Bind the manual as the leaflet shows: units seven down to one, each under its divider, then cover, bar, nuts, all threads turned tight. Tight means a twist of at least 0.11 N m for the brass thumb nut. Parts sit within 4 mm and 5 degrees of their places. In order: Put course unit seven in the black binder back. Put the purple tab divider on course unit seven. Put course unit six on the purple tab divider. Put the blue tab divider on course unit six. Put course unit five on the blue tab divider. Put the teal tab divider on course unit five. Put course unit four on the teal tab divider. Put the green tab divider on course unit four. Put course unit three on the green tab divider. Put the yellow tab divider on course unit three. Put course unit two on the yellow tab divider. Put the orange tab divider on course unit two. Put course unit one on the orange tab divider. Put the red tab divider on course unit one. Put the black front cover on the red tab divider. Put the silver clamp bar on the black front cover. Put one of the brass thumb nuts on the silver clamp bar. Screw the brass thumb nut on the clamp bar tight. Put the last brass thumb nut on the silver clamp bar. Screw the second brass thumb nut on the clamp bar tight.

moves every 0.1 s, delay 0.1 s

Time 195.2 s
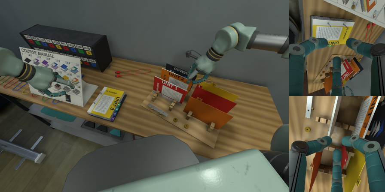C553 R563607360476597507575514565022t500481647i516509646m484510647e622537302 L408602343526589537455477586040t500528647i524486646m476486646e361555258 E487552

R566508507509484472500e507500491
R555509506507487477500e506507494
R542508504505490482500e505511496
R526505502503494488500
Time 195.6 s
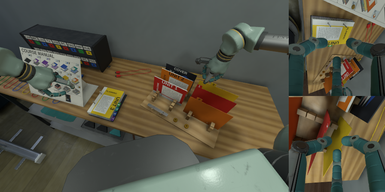C553 R584610363504599515562486577022t500481647i516509646m484510647e624537299 L408603343526589537455477586040t500528647i524486646m476486646e361555258 E487552

hold
hold
hold
hold
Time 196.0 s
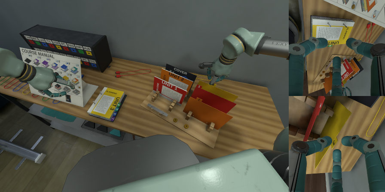C553 R591612364513598518556478580022t500481647i516509646m484510647e625539298 L408603343526589537455477586040t500528647i524486646m476486646e361555258 E487552

hold
hold
hold
R499499499
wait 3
R501501500498500502500
R503504501495500504500
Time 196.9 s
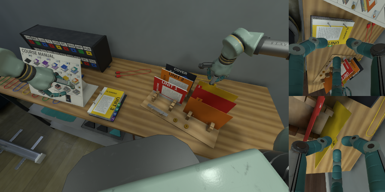C553 R591612364513598518556478580022t500481647i516509646m484510647e625539298 L408603343526589537455477586040t500528647i524486646m476486646e361555258 E487552

R505509504491500506500
R506513506488500508500
R506517507488500509500
R505519506489500508500
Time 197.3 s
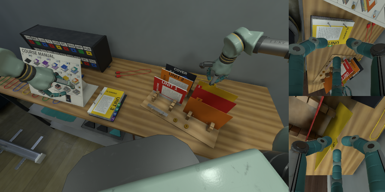C553 R592615365508599510557487581022t500481647i516509646m484510647e624540300 L408603343526589537455477586040t500528647i524486646m476486646e361555258 E487552

R504519504493500506500
R502518501496500503500
R501516499
R500514499
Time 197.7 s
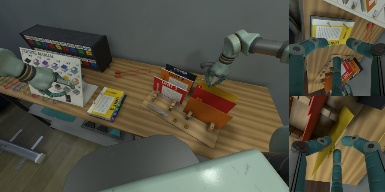C553 R593621366500600500558500582022t500481647i516509646m484510647e621542304 L408603343526589537455477586040t500528647i524486646m476486646e361555258 E487552

R500511499
R500508499
hold
hold
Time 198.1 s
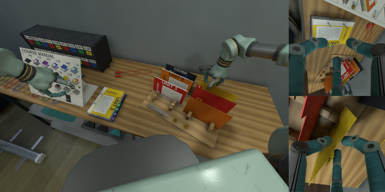C553 R594625366500600500558500582022t500481647i516509646m484510647e620544305 L408603343526589537455477586040t500528647i524486646m476486646e361555258 E487552

hold
hold
Rt500505500i496498500m504497500
hold
Rt500505500i496498500m504497500
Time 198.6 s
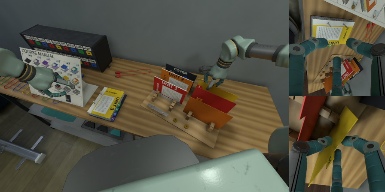C553 R594626366500600500558500582018t500483647i515509646m485509647e620544305 L408603343526589537455477586040t500528647i524486646m476486646e361555258 E487552

Rt500505500i496498500m505497500
Rt500505500i496498500
Rt500505500i496498500m505497500
Rt500505500i496497500m505497500
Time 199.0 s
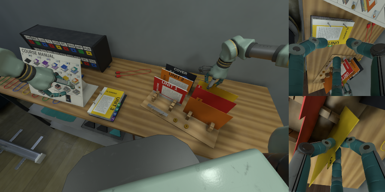C553 R594626366500600500558500582007t500489647i510506647m490506647e620544305 L408603343526589537455477586040t500528647i524486646m476486646e361555258 E487552

Rt500500499i496497500m501499500
Rt500499499i498498500
Rt500513493i486491490m516490489
Rt500525485i474484477m529483476
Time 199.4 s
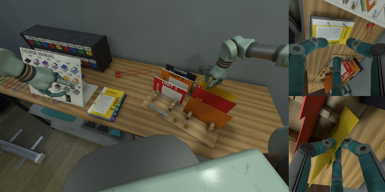C553 R594626366500600500558500582003t500489647i507505647m492505647e620544305 L408603343526589537455477586040t500528647i524486646m476486646e361555258 E487552

Rt500532477i466480465m536479464
Rt500530478i467481467
Ri468481466
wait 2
R500495499
R500490499
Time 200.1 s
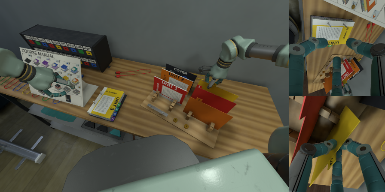C553 R594626366500600500558500582000t500493645i505504645m495504645e620544305 L408603343526589537455477586040t500528647i524486646m476486646e361555258 E487552

R500481499
R499472499i468481467
R499461499
R499451499
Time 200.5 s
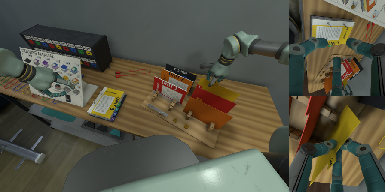C553 R594621366500600500558500582000t500493645i505504645m495504645e621543304 L408603343526589537455477586040t500528647i524486646m476486646e361555258 E487552

R500441499
R500434498
R500429498
R499427498
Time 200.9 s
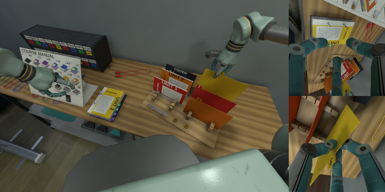C553 R594603366500600500558500582000t500493645i505504645m495504645e622537302 L408603343526589537455477586040t500528647i524486646m476486646e361555258 E487552

R492428498499502503500e489467503
R483433498497504506500
R467442498496507511500
R454452498494510515500
